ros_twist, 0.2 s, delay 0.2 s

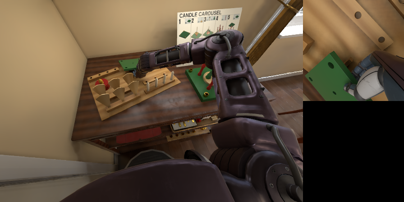R 637 -45 68, 92 31 -22, -21 -7 -97, 6, tips 14 29 103, 15 48 104, 3 46 104, -10 48 100, -23 51 92. Base. Camera 120 -17 483, 53 -12 -84, -22 -98 0

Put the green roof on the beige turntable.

twist: {linear: {x: -0.001, y: -0.002, z: 0.085}, angular: {x: 0.11, y: -0.34, z: 0.00}}
gripper: {position: 0.000}
thumb: {thumb_x: 0.000, thumb_y: 0.000, thumb_z: 0.000}
index: {index_x: 0.000, index_y: 0.000, index_z: 0.000}
middle: {middle_x: 0.000, middle_y: 0.000, middle_z: 0.000}
ring: {ring_x: 0.000, ring_y: -0.005, ring_z: -0.001}
little: {little_x: 0.000, little_y: 0.000, little_z: 0.000}
cmd_vel: {linear: {x: 0.000, y: 0.000}, angular: {z: 0.00}}
